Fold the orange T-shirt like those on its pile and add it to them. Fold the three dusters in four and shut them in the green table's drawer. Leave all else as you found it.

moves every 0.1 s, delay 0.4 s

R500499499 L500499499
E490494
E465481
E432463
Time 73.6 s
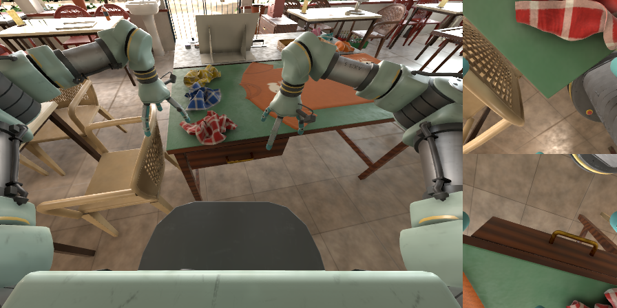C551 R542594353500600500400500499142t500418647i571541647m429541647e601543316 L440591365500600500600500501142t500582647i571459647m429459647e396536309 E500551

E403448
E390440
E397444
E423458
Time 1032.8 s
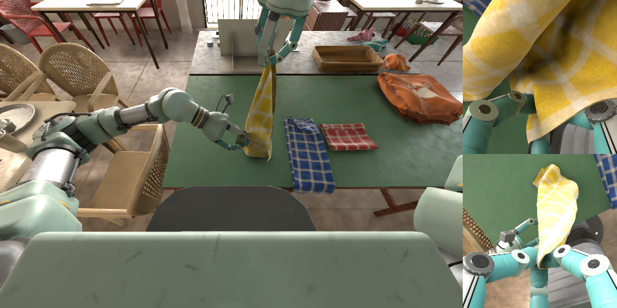C558 R520545343489599505549510413000t500491643i506504643m492503643e589499308 L512603327582556489549421463000t500508643i506496642m495499641e399576309 E500558

R490494512502506500500 L494476490492488513500t500478485
R490494512502506499500 L494476490492488512500
R490494511501506499500 L495476490492488512500
R490494512501506500500 L494476490492488512500
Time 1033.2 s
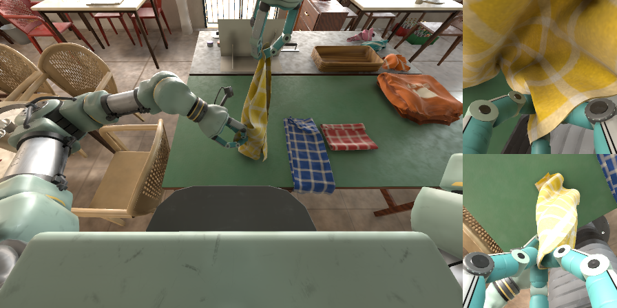C558 R517543347489599506543510410000t500491643i506504643m492503643e584498310 L510595324575566493563426478000t500508643i505496642m495499642e398566312 E500558

R489495511501506500500 L494475490491488512500
R490496511501506500500 L494475490491488512500
R489497511501506500500 L494475490492488512500
R489498511502506500500 L494475490493488512500
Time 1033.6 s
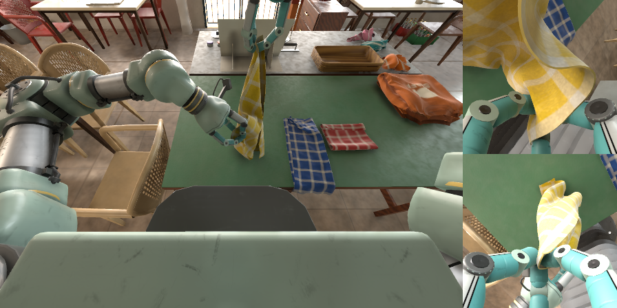C558 R514542352490599509537512408000t500491643i506504643m493503643e579497311 L508588321566575496575434495000t500508643i505496642m495499642e400555315 E500558

R489498511502506499500 L494474489494487512500i473517475m527514476
R489499511502506499500 L493473489495486512500
R489499510501506499500 L493473489496485512500
R488499510501506499500 L493473489496485512500
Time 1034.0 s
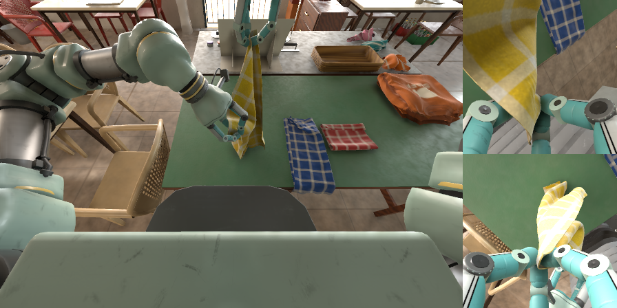C558 R511541356491599510530512405000t500491643i506504643m493503643e573496312 L505581319556583497583445512000t500508643i505496642m495499642e404544317 E500558

R488499510501506499500 L493473489497485512500
R488499510502506499500 L493473489497485511500
R488499510502506500500 L493472489497486511500
R487499510502506500500 L493472489497486511500
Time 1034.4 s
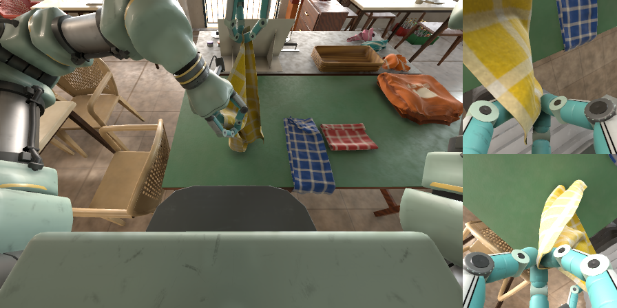C558 R506541361493599512523514404000t500491643i506504643m493503643e566496313 L502572315543590499586459530000t500508643i505496642m494499642e409530318 E500558

R487499510502506499500 L492472489497485512500
R487500509501506499500 L492472489497485512500
R487500509501506499500 L492472489497485512500
R486500509501506499500 L492471489497485511500
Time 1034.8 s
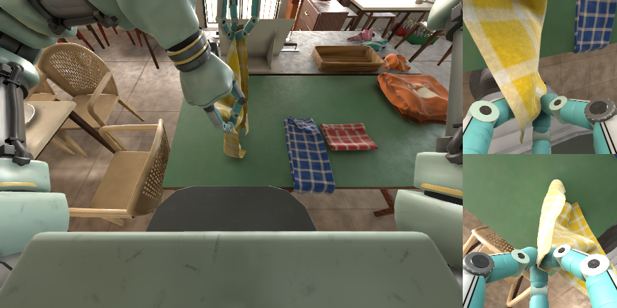C558 R503541364495599514518514403000t500491643i506504643m493503643e561497314 L500564313533594502585470544000t500508643i505496642m494499642e412521317 E500558

R486500509502506499500 L492471489497485511500
R486501509502506499500 L492471489497485511500
R487501508501506499500 L492472489497486511500
R488501507501505500500 L493475491497488510500
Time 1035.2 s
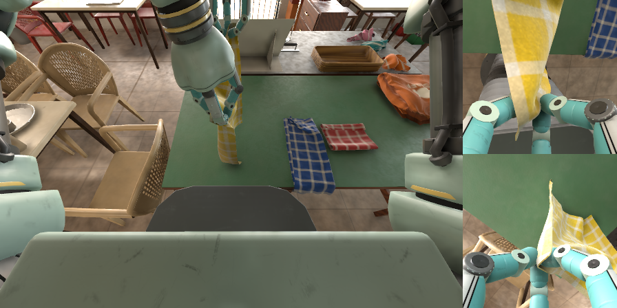C558 R498541368497599515511516402000t500491643i506504643m493503643e554497314 L497556310520598503579482558000t500508643i505496642m494499642e417510314 E500558

R491500505501504500500 L495480492498490508500
L497487495
hold
L500497498500499501500
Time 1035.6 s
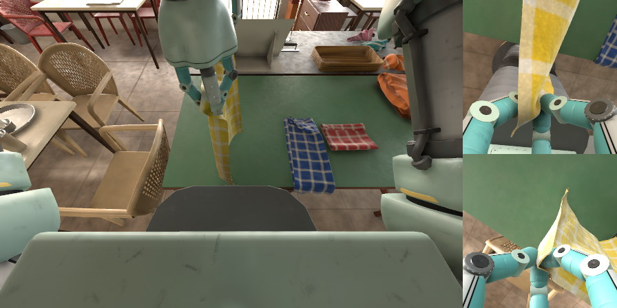C558 R494542371499599517505517402000t500491643i506504643m493503643e545499314 L493547306507600502570494571000t500508643i505496642m494499642e421500310 E500558

hold
hold
hold
hold
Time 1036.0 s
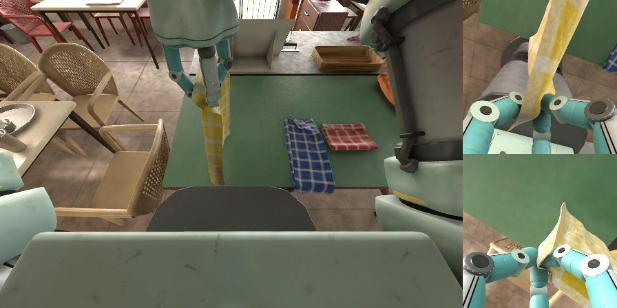C558 R491542373500598517501517402000t500491643i506504643m493503643e541500314 L492542305500600500564500577000t500508643i505496642m494499642e423495307 E500558

hold
R501499498
hold
hold
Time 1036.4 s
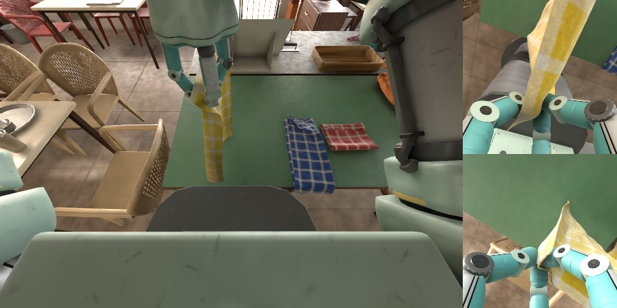C558 R491542373500598517501517402000t500491643i506504643m493503643e541500314 L492542305500600500563500577000t500508643i505496642m494499642e423494307 E500558

hold
hold
hold
hold
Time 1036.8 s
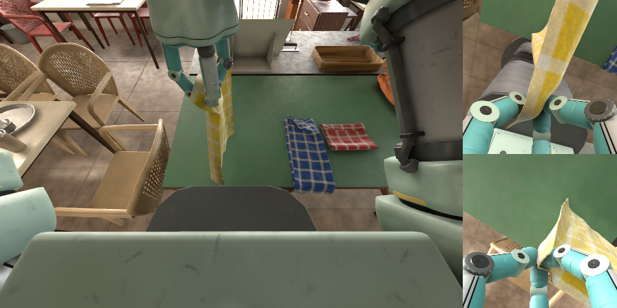C558 R491542373500598518501518402000t500491643i506504643m493503643e541500314 L492542305500600500563500577000t500508643i505496642m494499642e423494307 E500558

hold
hold
hold
hold
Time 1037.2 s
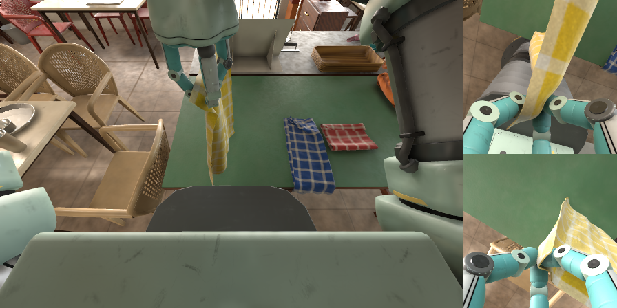C558 R491542373500598517501518402000t500491643i506504643m493503643e541500314 L492542305500600500563500577000t500508643i505496642m494499642e423494307 E500558

hold
hold
hold
hold
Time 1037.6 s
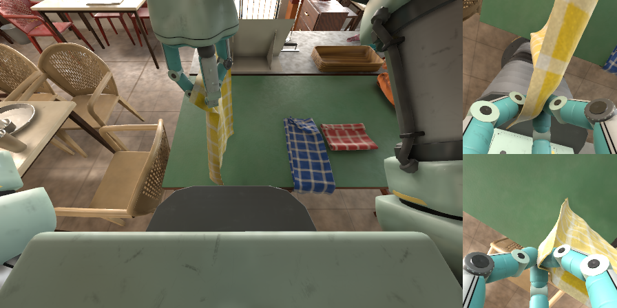C558 R491542373500598517501517402000t500491643i506504643m493503643e541500314 L492542305500600500563500577000t500508643i505496642m494499642e423494307 E500558

hold
hold
hold
hold
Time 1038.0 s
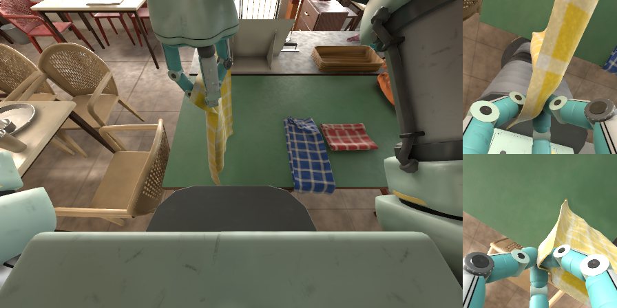C558 R491542373500598517501517402000t500491643i506504643m493503643e541500314 L492542305500600500563500577000t500508643i505496642m494499642e423494307 E500558

hold
hold
hold
hold
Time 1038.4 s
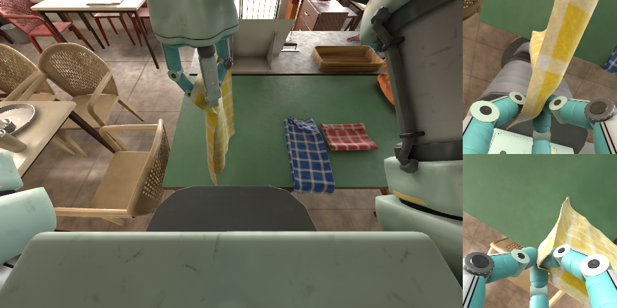C558 R491542373500598517501517402000t500491643i506504643m493503643e541500314 L492542305500600500563500577000t500508643i505496642m494499642e423494307 E500558

hold
hold
hold
hold
